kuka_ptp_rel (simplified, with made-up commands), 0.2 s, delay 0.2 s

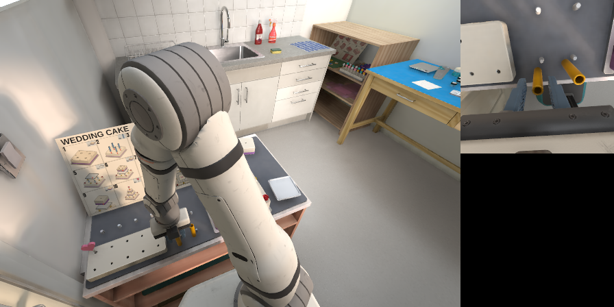R joints -33 22 140 0 18 32, 343 185 72, 1 0 -100, 3 -100 0, 34. Torso joints 508. Base. Camera 0 120 744, 68 -26 -69, -36 -93 0

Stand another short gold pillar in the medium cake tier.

GRIP(10.6)
